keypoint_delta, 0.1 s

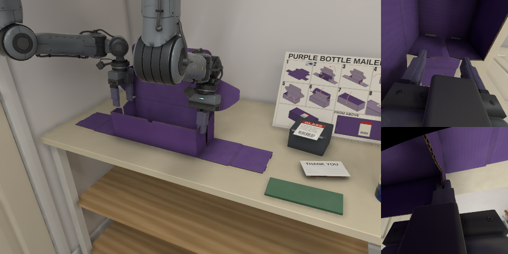R 22 475 864, -13 96 -24, 88 0 -48, 2. L -279 446 1065, -5 100 -8, -49 -9 -87, 68. Base. Camera 567, -2 47 88, 100 3 0

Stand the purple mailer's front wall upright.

R498507497507501502499501507 L496509489503505504508498513 B500500500
